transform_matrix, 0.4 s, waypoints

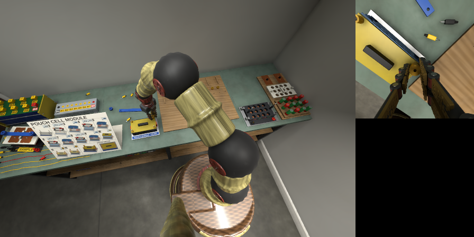R 495 323 98, 0 0 -100, 77 -63 0, 22. Camera 40 190 942, 45 -5 -89, -9 -100 0
matrix: 0.634 0.773 -0.004 0.495 0.773 -0.634 -0.001 0.323 -0.003 -0.003 -1.000 0.098; gripper: 0.022

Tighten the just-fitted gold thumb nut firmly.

matrix: 0.676 0.737 0.003 0.495 0.737 -0.676 -0.003 0.323 0.000 0.004 -1.000 0.098; gripper: 0.032
